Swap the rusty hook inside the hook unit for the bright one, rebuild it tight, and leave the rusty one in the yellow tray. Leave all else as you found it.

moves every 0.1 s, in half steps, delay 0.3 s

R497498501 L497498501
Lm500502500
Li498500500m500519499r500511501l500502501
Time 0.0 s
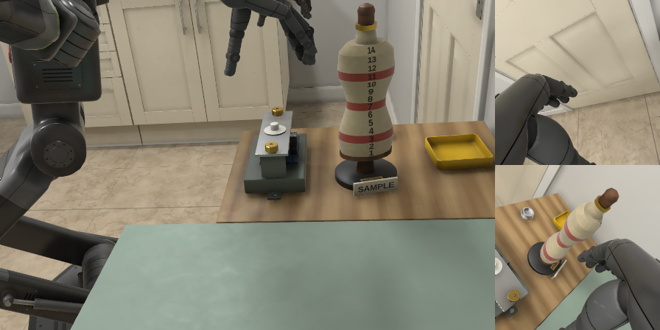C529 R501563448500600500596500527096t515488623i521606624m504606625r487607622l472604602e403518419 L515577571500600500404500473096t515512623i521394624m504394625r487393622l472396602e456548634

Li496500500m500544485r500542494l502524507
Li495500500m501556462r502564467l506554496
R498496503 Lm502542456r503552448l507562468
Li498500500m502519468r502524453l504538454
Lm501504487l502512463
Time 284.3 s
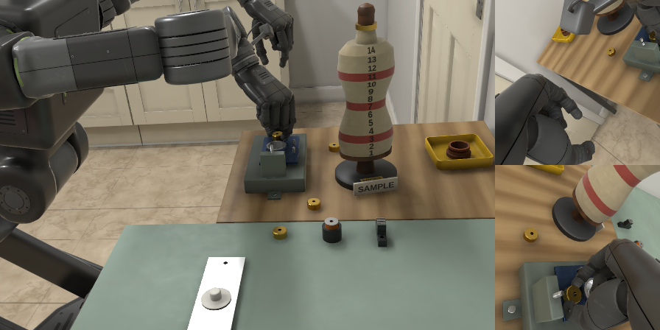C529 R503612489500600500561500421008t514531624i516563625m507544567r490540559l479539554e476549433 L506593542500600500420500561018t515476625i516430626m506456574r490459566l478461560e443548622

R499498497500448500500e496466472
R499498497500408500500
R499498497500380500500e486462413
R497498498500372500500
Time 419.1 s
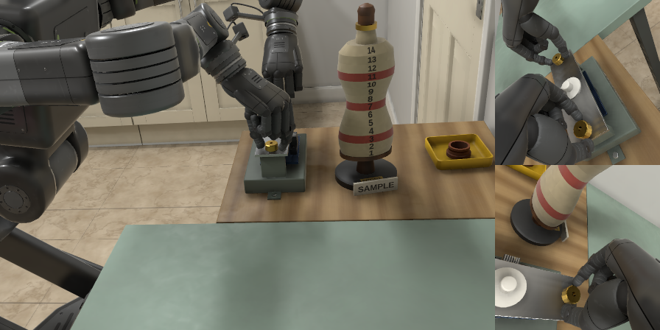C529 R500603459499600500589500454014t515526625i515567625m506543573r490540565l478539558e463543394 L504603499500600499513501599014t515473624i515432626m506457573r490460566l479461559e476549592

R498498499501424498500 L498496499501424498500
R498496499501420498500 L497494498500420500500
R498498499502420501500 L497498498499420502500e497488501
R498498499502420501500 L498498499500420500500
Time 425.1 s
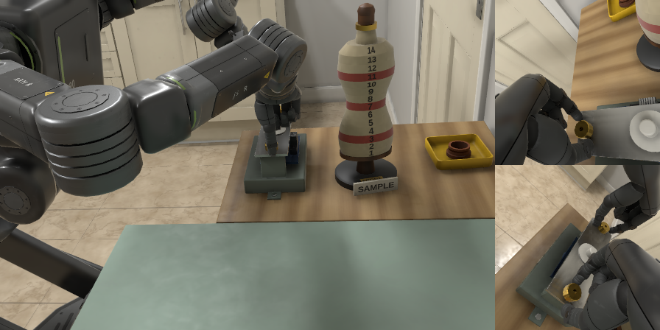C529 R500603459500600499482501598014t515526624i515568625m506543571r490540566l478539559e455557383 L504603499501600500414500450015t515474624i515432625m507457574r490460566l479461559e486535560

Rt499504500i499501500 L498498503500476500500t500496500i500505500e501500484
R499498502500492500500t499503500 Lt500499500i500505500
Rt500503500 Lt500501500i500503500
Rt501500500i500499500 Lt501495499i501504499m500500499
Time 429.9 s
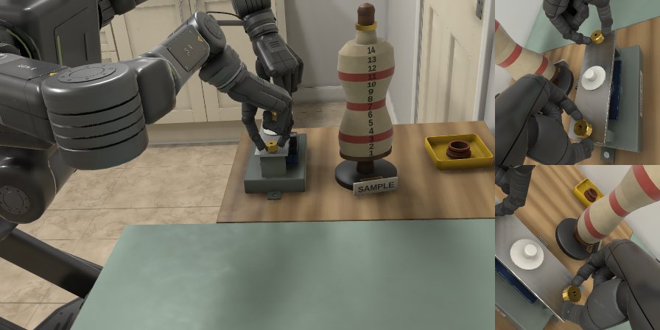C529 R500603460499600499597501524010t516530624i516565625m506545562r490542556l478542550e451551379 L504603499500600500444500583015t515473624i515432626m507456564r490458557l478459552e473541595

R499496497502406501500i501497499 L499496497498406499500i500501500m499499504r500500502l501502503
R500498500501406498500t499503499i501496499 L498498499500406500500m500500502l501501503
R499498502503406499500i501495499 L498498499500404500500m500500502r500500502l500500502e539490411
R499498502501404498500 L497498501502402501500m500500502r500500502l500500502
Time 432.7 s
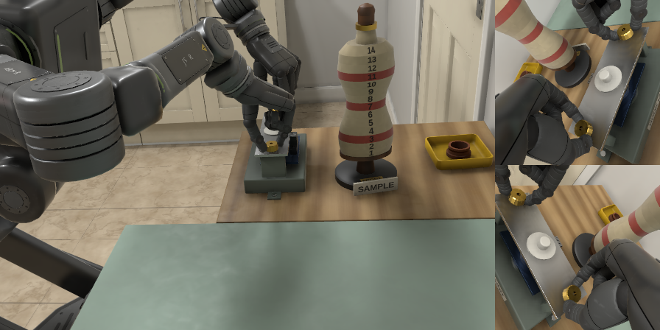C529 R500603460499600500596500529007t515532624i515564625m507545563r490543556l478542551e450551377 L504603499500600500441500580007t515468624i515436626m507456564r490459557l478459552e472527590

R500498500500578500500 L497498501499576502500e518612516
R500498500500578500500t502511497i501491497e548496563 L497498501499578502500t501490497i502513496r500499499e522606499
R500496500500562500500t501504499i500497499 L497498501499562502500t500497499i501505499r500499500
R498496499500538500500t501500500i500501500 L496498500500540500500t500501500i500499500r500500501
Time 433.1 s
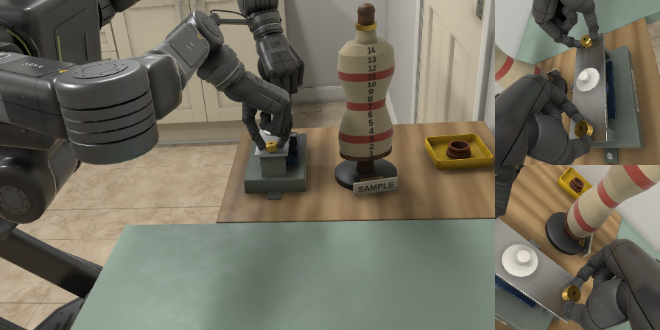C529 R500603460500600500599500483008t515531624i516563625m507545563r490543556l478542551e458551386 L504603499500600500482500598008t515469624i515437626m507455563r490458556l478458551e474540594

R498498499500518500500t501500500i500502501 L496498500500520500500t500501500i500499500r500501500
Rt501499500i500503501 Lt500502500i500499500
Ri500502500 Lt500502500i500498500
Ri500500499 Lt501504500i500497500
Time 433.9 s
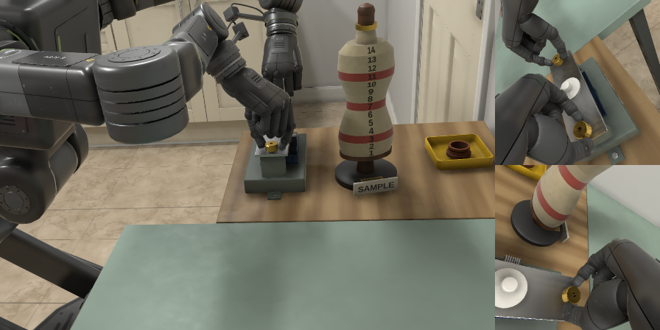C529 R500603460500600500589500454012t515528624i515565625m507545563r490543556l478542551e463550393 L504603499499600499513501599015t515474624i515432626m507455563r490459556l478458551e476549592

R498498499500472500500 L497498501500472500500l500500503
R498498499500450500500t500499500 L497496501500448500500i500501500m499499504r500500502l500500503e486466515
R498498499500430500500 L498498499500430500500r500500502l500500502
R497498498500420500500i500500501m500500502r500499501l500499501 L498496499501420498500m500500502r500500502
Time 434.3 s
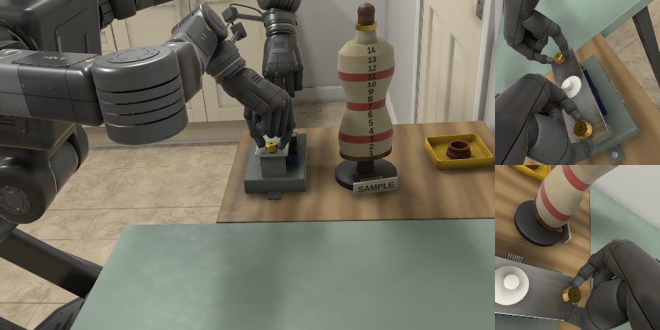C529 R500603460500600500592500461012t515528624i515565624m507545563r490543556l478542551e462550392 L504603499500600499505501600014t515473624i515432625m507456571r490460562l478460556e476548593

R497498498500420500500t500503500i500499500m500499511r501498510l501498508e449500442 L497498498500420500500m500500502r500500502e493476503
R498498499500420500500t500499501i499502501l501498509 L498498499500420500500r500500502l501500501
R500498500503416499500r500499508 L498498499500416500500m500500501r500500502
R498500499502412501500i500502500r500500502l500500502e459492463 L498498499498410499500
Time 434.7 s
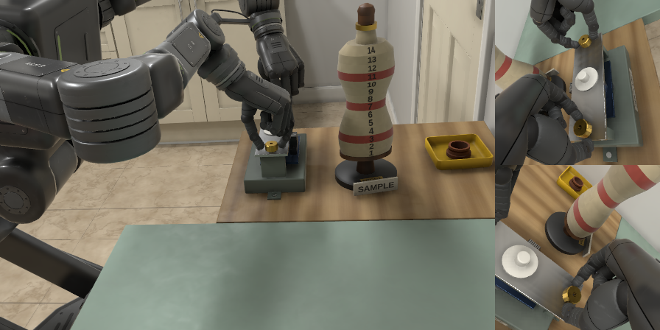C529 R500603460499600499600501508012t515528624i515566625m507544566r490541558l478540553e454551381 L504603499500600500459500591014t515473624i515432625m506456573r490460564l478460558e473540595

R498498499503406499500r500500501 L499496497498404499500l500501501
R498496499501406498500 L500496500498404499500
R500496500501408498500 L500496500500406500500
R500498500500408500500 L498498499500406500500
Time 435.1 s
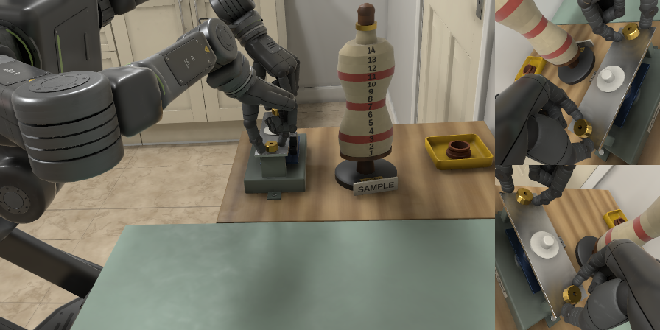C529 R500603460499600499580501560014t515527625i515567625m507543574r490540566l478539559e447549374 L504603499500600500416500555014t515473624i515432626m506456574r490460566l479460559e476540590

R499498502500404500500e525552520 L498500499500404500500e536496407
R497498501500400500500 L500498500502402501500
R497500501502392501500 L499498502502394501500e526482398
R497498501500388500500 L497500501502388501500e513448388
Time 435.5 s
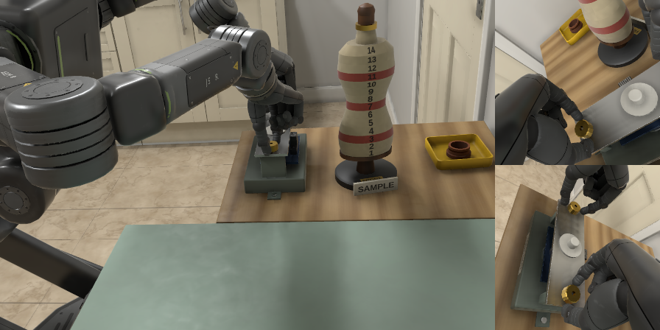C529 R500603460500600499532501595014t515526625i515567625m507544574r490540566l478539559e448553375 L504603499501600499400501497014t515473624i515432626m506456574r490460566l479461560e483540576

R498498503500384500500 L497500501502384501500e500428382
R496496502501400498500t501506500i500497501 L497496501502400501500t500496500i500505500e497450411
R498496503502430501500 L497494501500430500500
R499498502500468500500t500506500i500496500 Lt500496500i500506500
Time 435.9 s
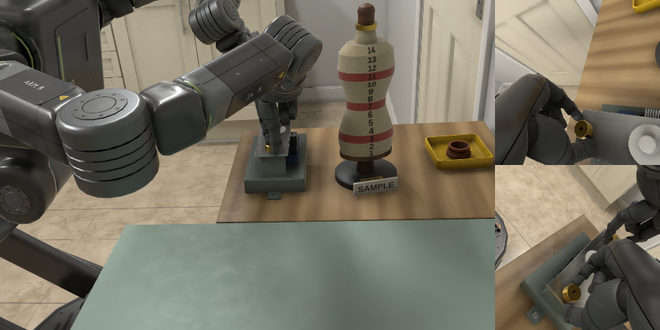C529 R500603459500600499463501593014t515526625i515567625m507544574r490540566l478539559e457559385 L504603499500600500426500433014t515473624i515432626m506456574r490460566l479461560e486532556

R499498502498498499500t500501500i500493500 L498498503500498500500t500496500i500501500
R497498501498530499500t500504499i500494499 L497500501500530500500t501496499i501505498
R497498501498568499500t500509497i501490497m500500498r500500498l501500499 L497500501500568500500t501491498i502510497m500500498r500499498l501499498e494486541
R500500500498598499500t501516495i502486495m500500497r500500497l501500497 L499498502500598500500t501486496i502516495m500500497r500500497
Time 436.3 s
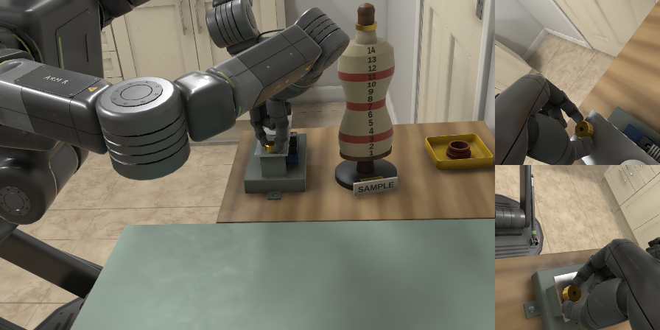C529 R500603460500600500437500578009t515530625i515565626m507544574r490540566l478539559e462560392 L504603499500600500449501414010t515471625i515436626m506456574r490460566l479461560e486530550

R500498500500612500500t502516495i503485495 L499498502500612500500t500487496l501500497e484480587
R499498502501614498500m500500497r500500497 L499498502500612500500t500486496m500500497r500500497l500500497
R499498502501610498500m500500497r500500497l500500498e451472451 L497498501500608500500m500500497r500500497
R499498502501602498500m500500497l500500498 L497498501500602500500m500500497r500500497l500500498
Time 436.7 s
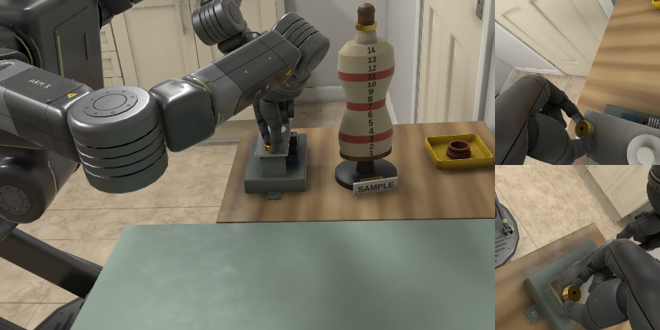C529 R500603460500600499485501599007t515532624i515564626m507544572r490540564l479539557e454559381 L504603499500600500412501452008t516469624i515437625m507456572r490460563l479460558e484528560

R499498502500598500500i501485495m500500497r500500497l501501498 L496498502500598500500m500500497r500500497l501499498e471510593
R497498501500594500500m500500497l501501498e489490491 L496498502500594500500
R499496502500592500500m500500497r500500497l500501498e499500497 L497498501497592501500m500500497r500499497l500499498e466508573
R500498500501592498500 L497500501499590502500
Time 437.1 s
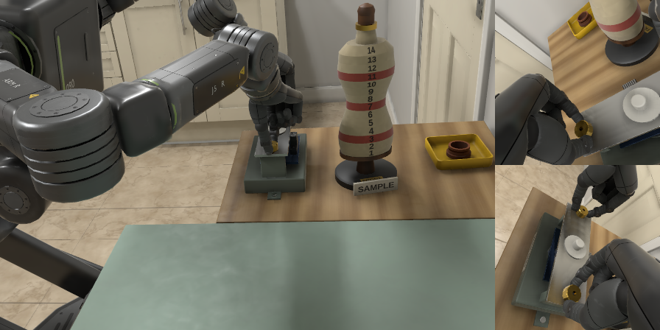C529 R500603460500600499550501586007t515532624i516563626m507544568r491540561l479540555e446554374 L504603499500600501402500518008t515469624i515437625m507456568r490460560l479460555e479528578

R500496500500590500500m500500497r499501498l500500498 L496498502499588502500m500500497l500500498e472488537
R500498500500584500500 L496500502500582500500
R500496500500574500500e541496537 L499498502499572502500t501488496i503516495m500499498r500499499l500499499
R500496500498570499500m500501499r500501499l500501499 L500498500499568502500e503530518
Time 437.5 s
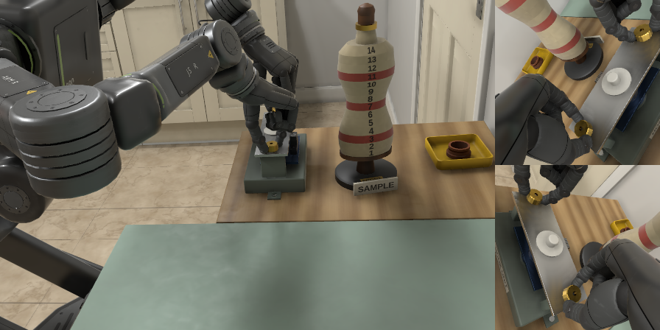C529 R500603460499600500590501544007t515531624i515563626m507544565r490540558l479541552e448554375 L504603499500600500429500570007t515468624i515436626m507456565r490459557l479459552e474528589

R500496500498572499500 L498498499499570502500e511576521
R500498500500578500500 L497498501499576502500r499499499e517608518
R500498500500580500500t502513496i502488496r500501499 L497498501500580500500t501489497i502513496e520614505
R498498499498564499500t501506499i501495499 L497498501500566500500t501495499i501506499r500499500
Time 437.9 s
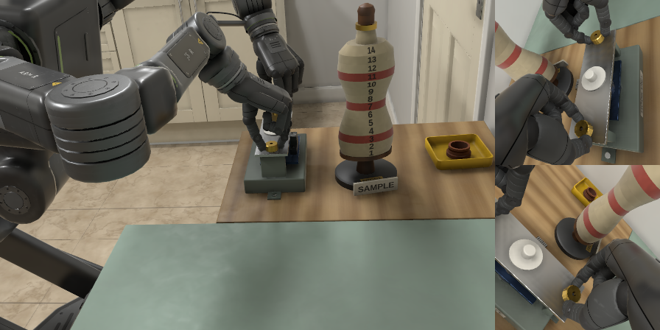C529 R500603460499600500600501498007t515531625i515563625m507545563r490542557l478541551e456554383 L504603499500600500467500594008t515469624i516437626m507455563r490458557l478458551e473533593

R498496499498542499500t501500500i500501500r500499500 L497498501500544500500t500501500i500499500r501501500
R498496499500514500500t501500500i499502500r500499501 L497496501500516500500t500501500
R497498501500494500500t501499500i500503500 L496498500500494500500t500502500i500499500
R497498501500464500500t501499500i500503500 L497498501501464498500t500502500i500499500
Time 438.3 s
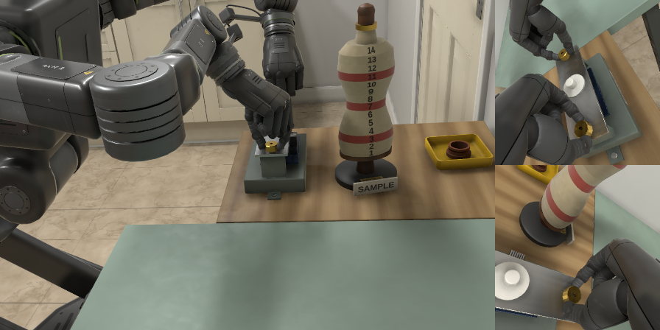C529 R500603460500600500590500457009t515529625i515563626m507545563r490542556l478541551e463554392 L505603499500600499509501600009t515469624i516435626m507455563r490458556l478458551e476548592

R497500501499440502500t500498499i500503500e464492452 L497498501501440498500t500503500i500498500e484460518
R498498499500424500500 L498498499500424500500t500502500i500498499
R498498499500420500500t500498500m500499503r500500502l500499501 L498496499498420499500
R497500498502420501500t500499500m500499507r500500504l500498505 L497500498500420500500e497490505
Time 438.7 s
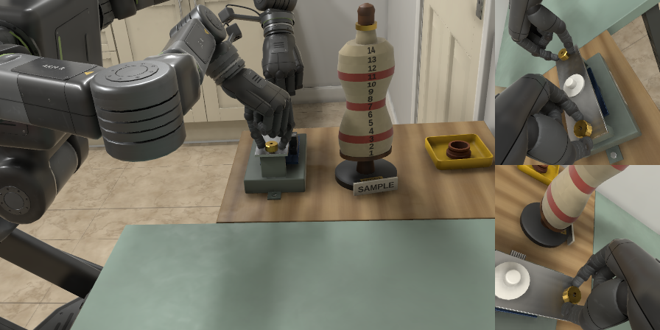C529 R500603460500600500597500474013t515528625i515567625m507545563r490541557l478541551e460554389 L504603499500600500491500600013t515472624i516433626m507455563r491459556l478458551e475546594

R498500499502418501500m499499508r500499503l500499504 L498498499500418500500e507520497
R498498499502412501500m499498505r500499506l500499503 L498498499500412500500m500501504r500501502l500501501
R497496501503404499500m500499503l500500502e460486466 L501496498498404499500m500501505l500500503
R498496499503404499500m500500502r500500504 L499496497498402499500i500501500m500501505
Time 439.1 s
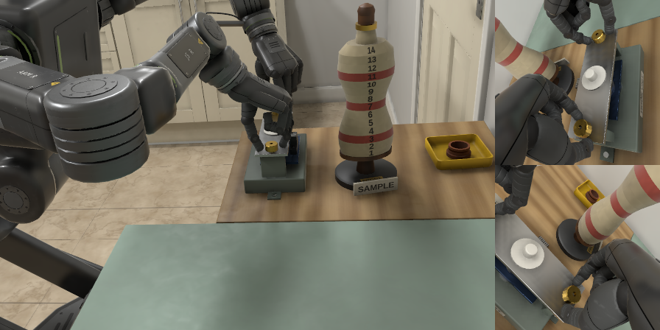C529 R500603460499600499597501525014t515526624i515568625m507543569r490541560l478540555e451554378 L504603499500600500443500582015t515473624i516432625m507455563r491459556l478458551e473542595

R498498499501406498500l501500502 L499496497498404499500t500501500m500501504r499501502l500500503
R500498500500406500500m500501502r500500501 L498498499500406500500m500500504r499499504l501503503
R500498500500404500500r500500501l500500502 L499500502502404501500m500500502r499500504l501502503
R499498502500402500500m500501502l500500502 L499500502502402501500m499500502r500500504l501501503e536496404
